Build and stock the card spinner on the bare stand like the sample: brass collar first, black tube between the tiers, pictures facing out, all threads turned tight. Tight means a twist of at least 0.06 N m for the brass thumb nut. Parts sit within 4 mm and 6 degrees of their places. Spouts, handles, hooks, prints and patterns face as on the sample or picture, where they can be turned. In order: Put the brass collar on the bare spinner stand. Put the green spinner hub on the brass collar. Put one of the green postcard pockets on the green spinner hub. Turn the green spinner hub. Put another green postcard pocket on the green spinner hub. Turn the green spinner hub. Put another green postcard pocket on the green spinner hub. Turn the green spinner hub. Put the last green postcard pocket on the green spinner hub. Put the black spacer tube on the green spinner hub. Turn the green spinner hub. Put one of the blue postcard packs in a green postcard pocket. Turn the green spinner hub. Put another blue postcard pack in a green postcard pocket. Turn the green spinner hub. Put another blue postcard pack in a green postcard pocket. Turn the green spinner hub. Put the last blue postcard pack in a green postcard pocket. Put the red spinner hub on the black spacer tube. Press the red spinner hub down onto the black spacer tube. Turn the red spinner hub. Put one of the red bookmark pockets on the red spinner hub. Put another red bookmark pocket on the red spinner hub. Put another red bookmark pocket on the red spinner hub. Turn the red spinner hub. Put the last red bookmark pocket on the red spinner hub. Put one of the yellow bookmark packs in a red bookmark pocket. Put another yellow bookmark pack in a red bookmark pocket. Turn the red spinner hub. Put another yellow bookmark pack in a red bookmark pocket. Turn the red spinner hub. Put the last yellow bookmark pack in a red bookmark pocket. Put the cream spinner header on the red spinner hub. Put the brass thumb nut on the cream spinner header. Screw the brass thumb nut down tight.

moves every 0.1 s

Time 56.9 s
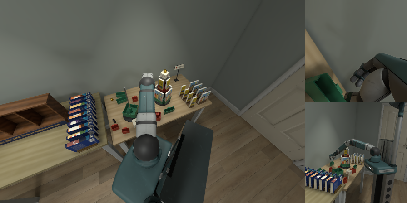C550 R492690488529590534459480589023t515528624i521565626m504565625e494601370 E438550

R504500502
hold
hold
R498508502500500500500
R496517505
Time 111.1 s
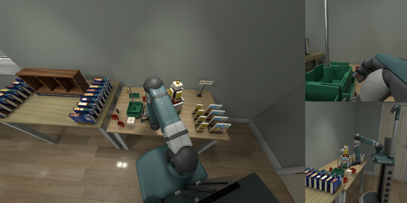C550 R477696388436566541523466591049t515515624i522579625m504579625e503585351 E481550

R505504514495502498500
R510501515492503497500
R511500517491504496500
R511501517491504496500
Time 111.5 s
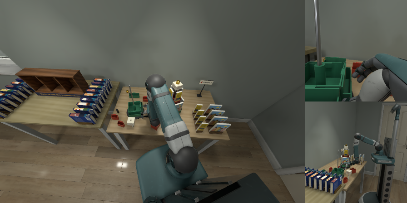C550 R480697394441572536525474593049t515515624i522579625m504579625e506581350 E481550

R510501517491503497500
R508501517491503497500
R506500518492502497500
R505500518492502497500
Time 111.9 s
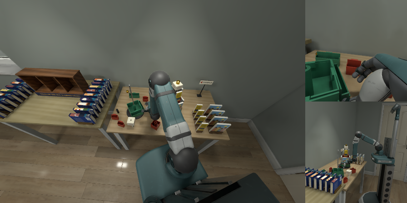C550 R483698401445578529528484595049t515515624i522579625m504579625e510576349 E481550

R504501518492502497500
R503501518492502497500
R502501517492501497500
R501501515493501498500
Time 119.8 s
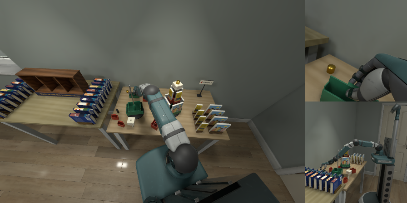C550 R449701452460590518499479598007t515535625i521558626m504556626e500602354 E481550

Rt501511496i499494497m500497498
Rt501514495i499492497m500496498
R500496500m500496498
R500489500i500491497m500495498
R500481508
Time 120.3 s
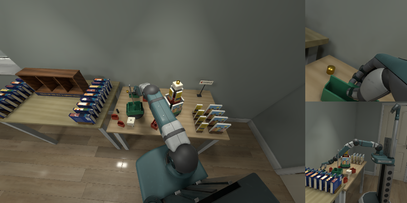C550 R449699452460590519499479598005t515536624i521557625m504556625e500601354 E481550

R500473522500501500500
R510464524500502500500
R526458510500504500500
R538456491500505500500
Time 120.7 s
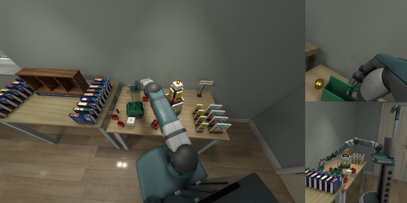C550 R454686458461590520502479598005t515536624i522557625m504556625e504594353 E481550

R542461475500504500500
R540468462500504499500
R537474453
R533479448499502499500
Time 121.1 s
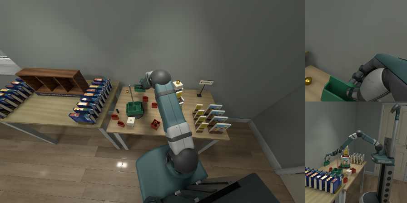C550 R470672445462590523508479597005t515536624i522557625m504556625e511570346 E481550

R530483444499502500500
R526487441
R522490438
R518494437
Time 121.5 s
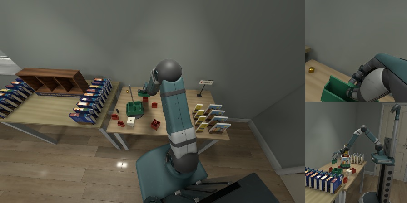C550 R482665421463590524510479597005t515536624i522556625m504556625e517553333 E481550

R515497436
R511501435499498499500
R506504435499497499500
R495510439499494499500
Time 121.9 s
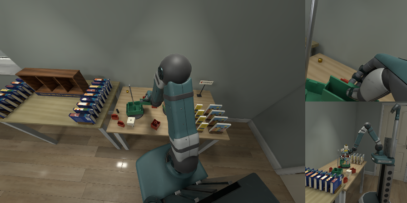C550 R488665395463590523507479597005t515536624i522556625m504556625e519544322 E481550

R481518446499491500500
R466527462499489500500
R454534483499488500500
R451535498499489500500
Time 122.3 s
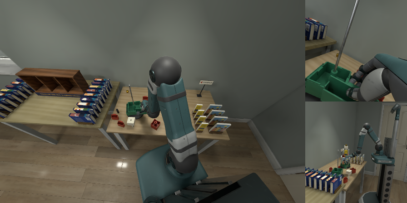C550 R476675379461590517494479598005t515536624i522556625m504556625e510549325 E481550

R456531503500491500500
R467524504500494500500
R477517503500496501500
R486510502
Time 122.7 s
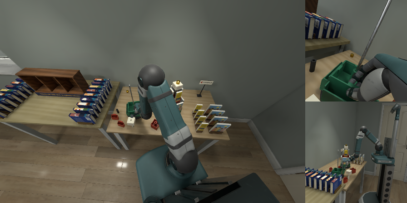C550 R462686380459590513484479597005t515536624i522556625m504556625e500559332 E481550

R494504500500499500500
hold
hold
hold
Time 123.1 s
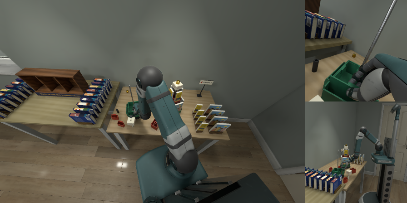C550 R460687380459590512483480596005t515536624i522556625m504556625e499560332 E481550

R499500504499501500500
R499501507
R499501509498501499500
R499501509498501499500
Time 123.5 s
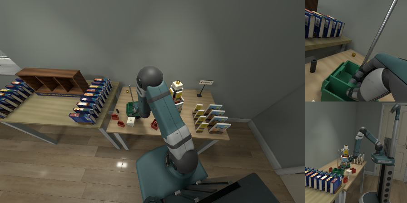C550 R460687383460591511484482597005t515536624i522556625m504556625e500560332 E481550

R499501508498501499500
R499502507498501499500
R500504505
R501507502i499492497m501494497
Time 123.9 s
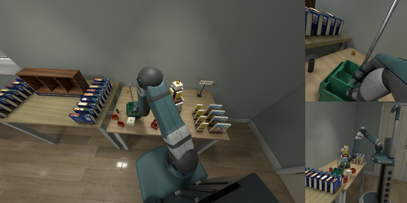C550 R459689385461592509485484598005t515536624i522556625m504556625e500561333 E481550

R500509501
R500510501
R500510501
R500508501
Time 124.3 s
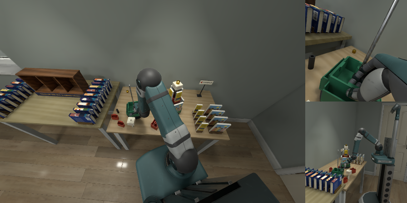C550 R459693386461592509485484598005t515535624i521556625m505555625e498564336 E481550

R500505500
R500502500i499494498m500496499
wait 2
Rt501507498i500496499m500498499
Rt500499500i501500500m500500499
Rt500498500i500502500m500502500
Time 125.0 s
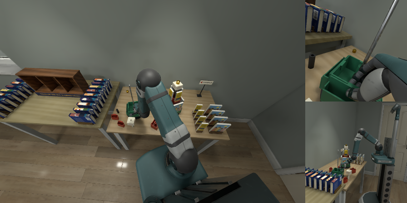C550 R459693385461592509485484598007t515534625i521556625m504556625e498565336 E481550

R500499501t500496500i500504500m500504500
Rt500496500i500506500m500507500
R501498500t500496500
R501489499t500499500
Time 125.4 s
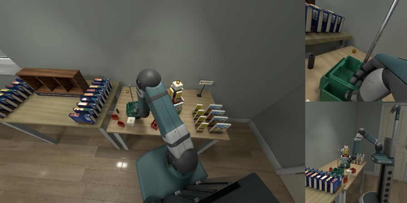C550 R459693386461592509485484598017t515529625i521562625m504562625e498565336 E481550

R500479498t500501500
R496472489500498501500
R491471479499497501500
R485475477498496501500
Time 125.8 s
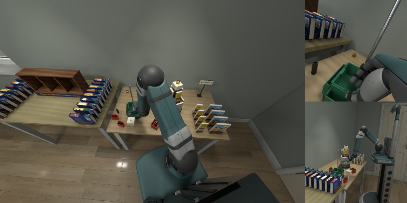C550 R458683381460591508483484597018t515530625i521563625m504563625e501556329 E481550

R482482480498496500500
R483489487498496500500
R487493493
R492496497499499501500
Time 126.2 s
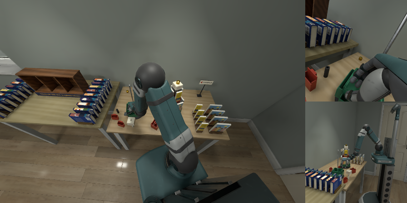C550 R452677375459591504478486597018t515530625i521563625m504563625e500551323 E481550

hold
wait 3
Ri500501500
Rt500495501i500507502m500497498
Rt500483502i498520503m500486486
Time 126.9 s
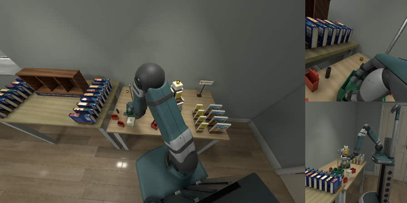C550 R451677375459591503478487597019t515529625i521565626m504562625e500551322 E481550

R500500500t500469501i496532500m501482469
Rt500465497i495533496m502486459
Rt500474496m501495467
hold
